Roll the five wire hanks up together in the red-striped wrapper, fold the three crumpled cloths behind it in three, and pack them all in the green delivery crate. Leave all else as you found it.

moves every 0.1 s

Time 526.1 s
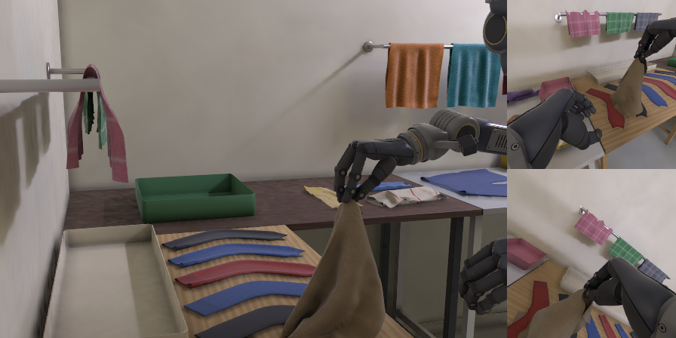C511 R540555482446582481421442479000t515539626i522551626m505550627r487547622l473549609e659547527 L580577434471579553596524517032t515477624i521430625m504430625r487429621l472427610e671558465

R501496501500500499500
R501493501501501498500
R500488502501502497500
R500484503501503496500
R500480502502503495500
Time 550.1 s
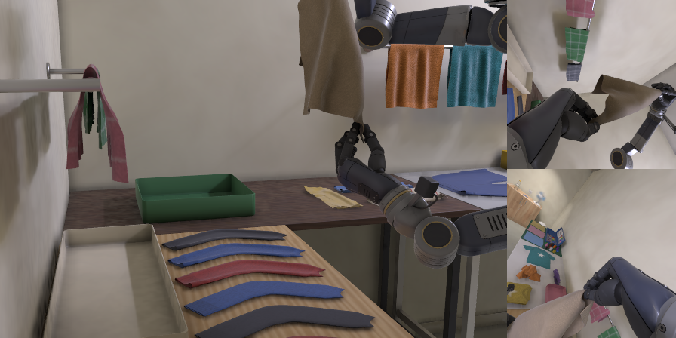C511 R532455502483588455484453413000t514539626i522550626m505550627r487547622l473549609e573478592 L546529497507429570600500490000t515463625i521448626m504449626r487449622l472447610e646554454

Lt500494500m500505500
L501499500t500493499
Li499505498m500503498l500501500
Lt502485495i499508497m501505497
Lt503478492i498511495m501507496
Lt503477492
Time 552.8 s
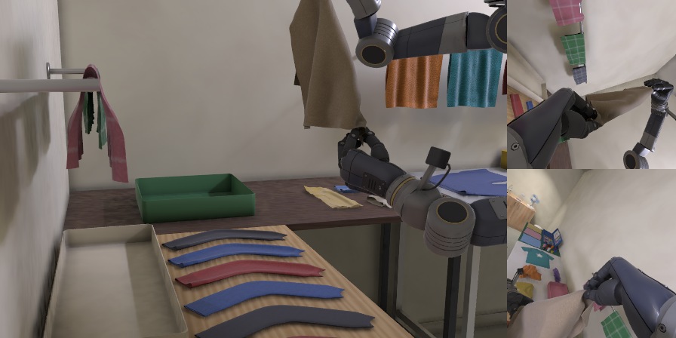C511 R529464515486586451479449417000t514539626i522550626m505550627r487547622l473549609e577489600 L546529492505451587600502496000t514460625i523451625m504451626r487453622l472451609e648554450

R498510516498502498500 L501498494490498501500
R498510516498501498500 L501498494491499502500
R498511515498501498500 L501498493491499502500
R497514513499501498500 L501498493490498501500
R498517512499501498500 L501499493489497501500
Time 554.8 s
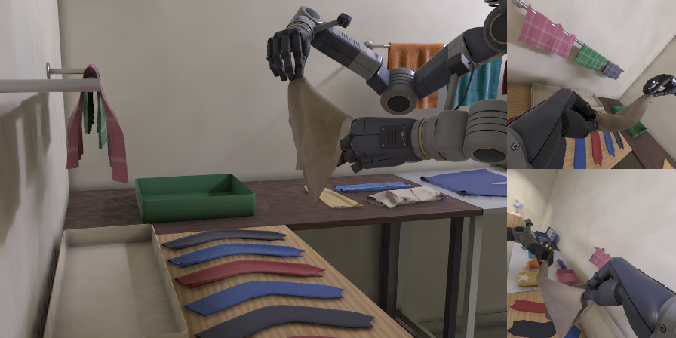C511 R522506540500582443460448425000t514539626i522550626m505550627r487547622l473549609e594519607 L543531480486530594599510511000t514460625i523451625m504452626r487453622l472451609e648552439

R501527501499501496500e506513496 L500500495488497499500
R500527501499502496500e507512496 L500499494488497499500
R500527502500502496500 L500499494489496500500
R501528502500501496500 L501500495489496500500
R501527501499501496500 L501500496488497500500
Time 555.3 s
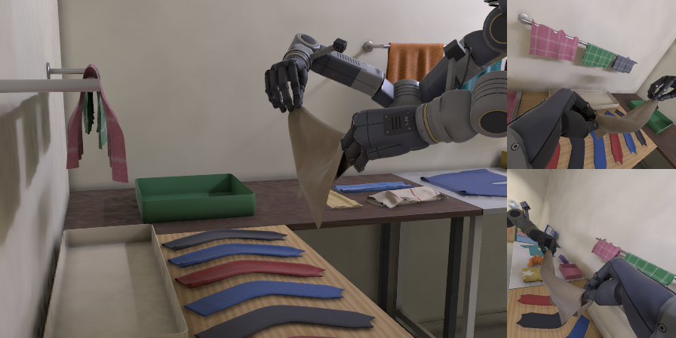C511 R522523541505581442453451427000t514539626i522550626m505550627r487547622l473549609e598526605 L542532477480552583598512516000t514460625i523451625m504452626r487453622l472451609e646550437

R500527501499502496500 L500499496488497500500
R500527501500502496500 L500499496489496500500
R502525497500502496500 L500500496490496499500
R503523492500502495500e504507497 L500500496490497499500
R503522490500502495500 L501500496491497499500
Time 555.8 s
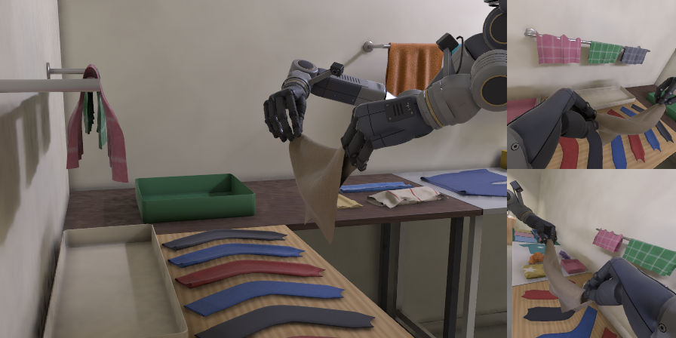C511 R522537540510580441447454429000t514539626i522550626m505550627r487547622l473549609e601531602 L542533474476568569597514520000t514460625i523451625m504452626r487453622l472451609e643549435

R503522491500502495500 L501500496491497499500
R504522490500502495500 L501500497491497499500
R504523490500502495500 L501500497490497499500
R503522491499502495500 L500500497490497499500
R503522491499502495500 L500500497491497498500
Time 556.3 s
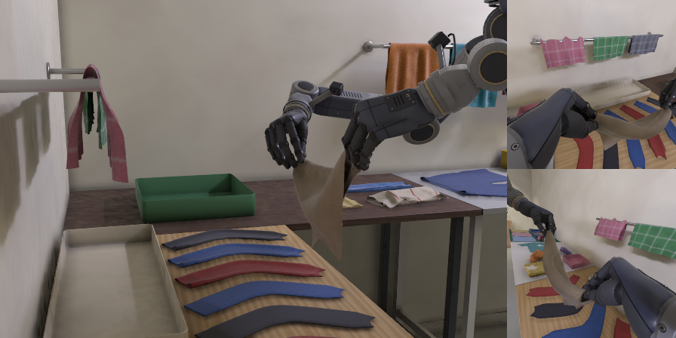C511 R524550535516578440440459431000t514539626i522550626m505550627r487547622l473549609e603536599 L541534472474580554596516523000t514460625i523451625m504452626r487453622l472451609e640547433

R503523491500502495500 L500500497491497498500
R503523490500502495500e501504495 L501500497491497499500
R503522490500502495500e500503495 L501501497490497499500
R503520491500502496500e500504494 L501501497491498499500
R503512495500501497500 L501500498495499500500
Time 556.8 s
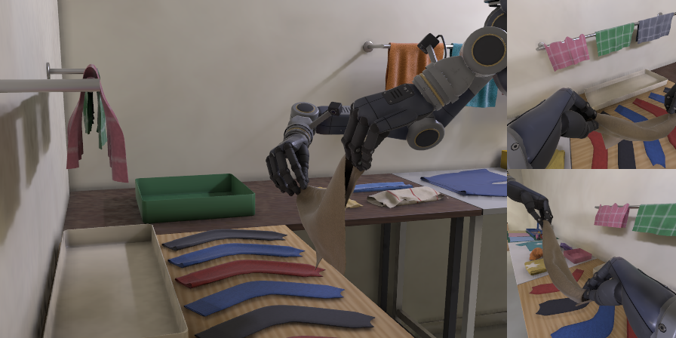C511 R525562530521576439434465434000t514539626i522550626m505550627r487547622l473549609e605539595 L541535470474589539595517525000t514460625i523451625m504452626r487453622l472451609e636545432

R502504498 L501499499498499500500
hold
hold
hold
hold
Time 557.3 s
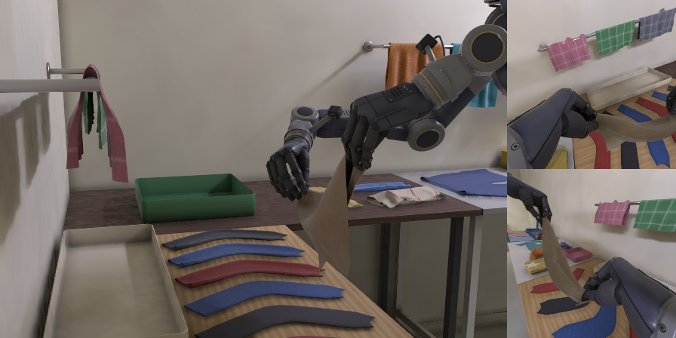C511 R525564529522576439433466434000t514539626i522550626m505550627r487547622l473549609e605539595 L541535470474589537595517526000t514460625i523451625m504452626r487453622l472451609e635544432

R501498500
hold
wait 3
Rt502520493i499493497m500494496r500502500l499502501
Rt501506497i500506501m499505498r500508500l498510501
Rt501489498i499516500m499514499r499519502l499520501
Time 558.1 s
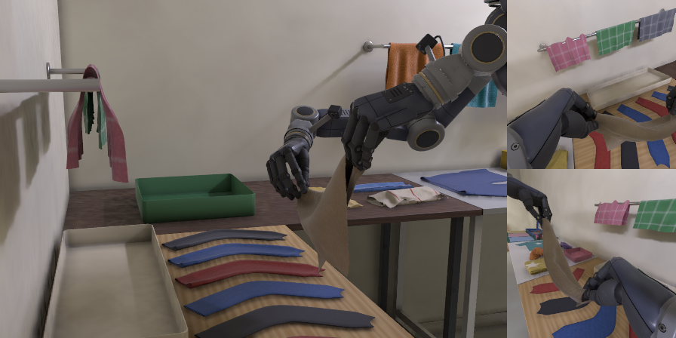C511 R525563529522576439433466434000t514539626i522550626m504551627r487548622l472550610e604539595 L541535470474589537595517526000t514460625i523451625m504452626r487453622l472451609e635544432

Rt501483499i499519501m500517500r500519500l500521500
Rt501482499i499517499m500514499
Rt500491500i500509499m500509499r501508499l501507499
hold
Rr500503500
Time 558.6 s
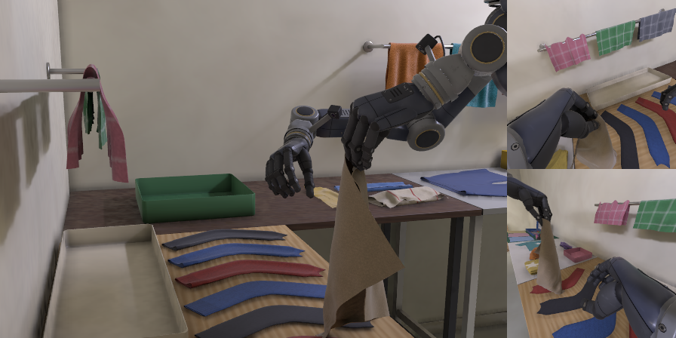C511 R525563529522576439433466434034t515522624i521571626m504571625r488571622l472574609e604539595 L541535470474589537595517526000t514460625i523451625m504452626r487453622l472451609e635544432

hold
hold
hold
hold
hold
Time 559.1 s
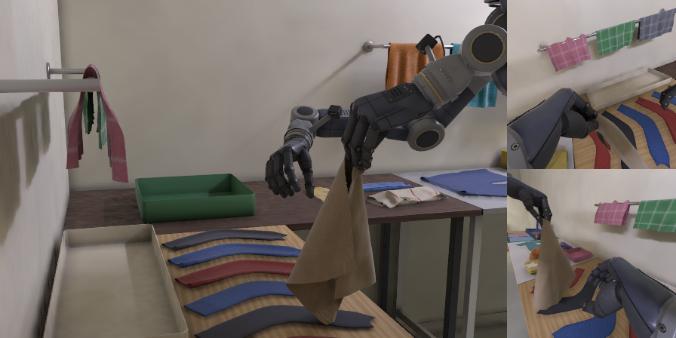C511 R525563529522576439433466434035t515522624i521572625m504572625r487572622l472574609e604539595 L541535470474589537595517526000t514460625i523451625m504452626r487453622l472451609e635544432

hold
R501499500
R502500502499501499500
R502500504499502498500
R503501506499502497500
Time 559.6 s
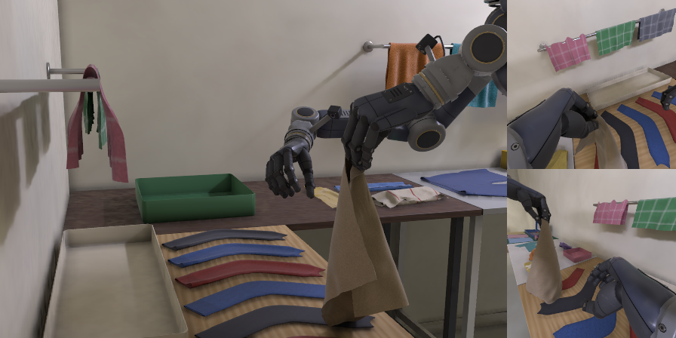C511 R525563530522575438432466435035t515522624i521572625m504572625r487572622l472574609e605539595 L541535470474589537595517526000t514460625i523451625m504452626r487453622l472451609e635544432

R504501508499502495500
R505502510499503494500
R506503510499504493500
R506504510498505493500
R505504510497505492500
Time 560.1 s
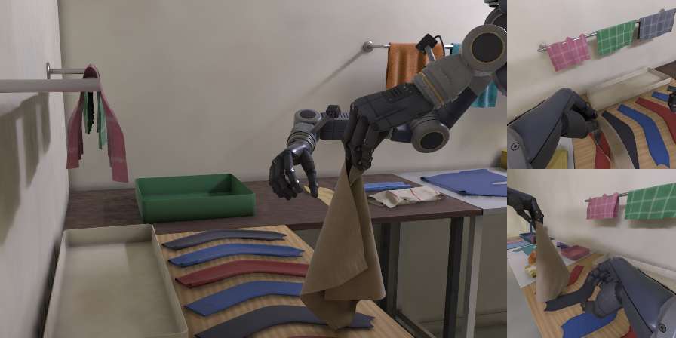C511 R527565535526571434424473441035t515522624i521572625m504572625r487572622l472574609e608541596 L541535470474589537595517526000t514460625i523451625m504452626r487453622l472451609e635544432

R506506509497505491500
R506507507496506491500
R506509506494506490500
R506510506493507489500
R506510505494507489500
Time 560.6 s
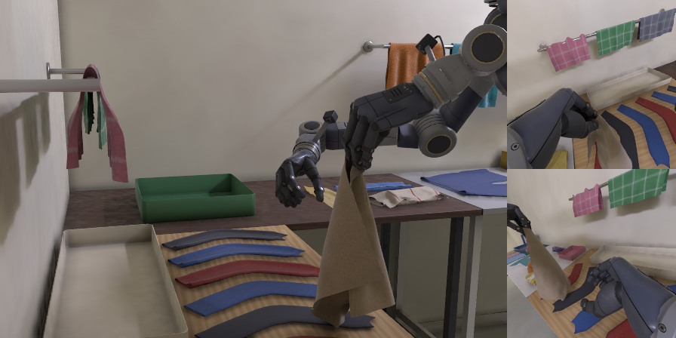C511 R530569539530559425414483452035t515522624i521572625m504572625r487572622l472574609e613544595 L541535470474589537595517526000t514460625i523451625m504452626r487453622l472451609e635544432

R506508504494506490500
R505507504495505492500
R504506503496504494500
R503504502498503496500
R503502501499502498500
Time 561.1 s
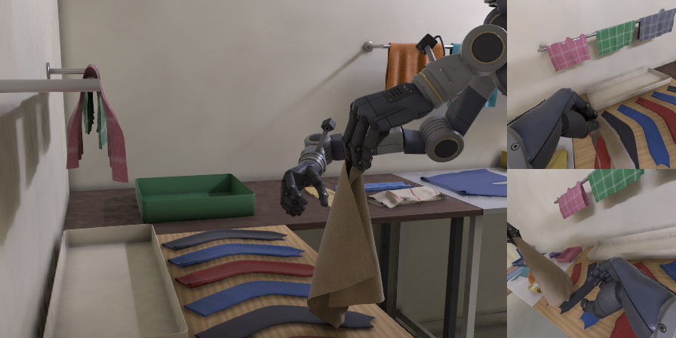C511 R532573541531548418408492461035t515522624i521572625m504572625r487572622l472574609e616546594 L541535470474589537595517526000t514460625i523451625m504452626r487453622l472451609e635544432

R502500500
Re498497504
hold
hold
hold
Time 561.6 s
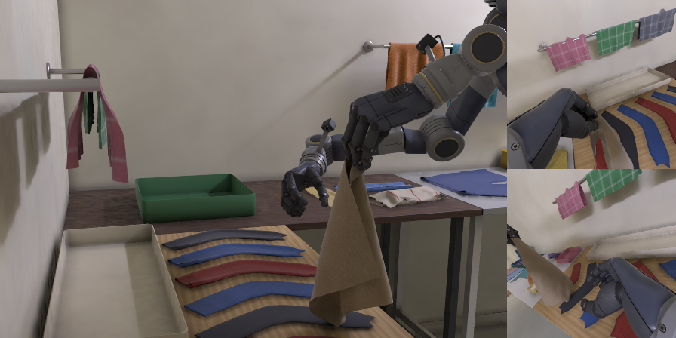C511 R532573541530547417408493462035t515522624i521572625m504572625r487572622l472574609e617546595 L541535470474589537595517526000t514460625i523451625m504452626r487453622l472451609e635544432

hold
hold
hold
hold
hold
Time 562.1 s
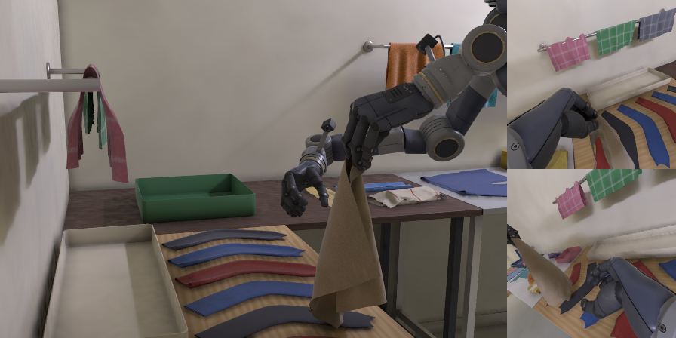C511 R532573541531547417408493462035t515522624i521572625m504572625r487572622l472574609e617545595 L541535470474589537595517526000t514460625i523451625m504452626r487453622l472451609e635544432

hold
hold
hold
hold
hold
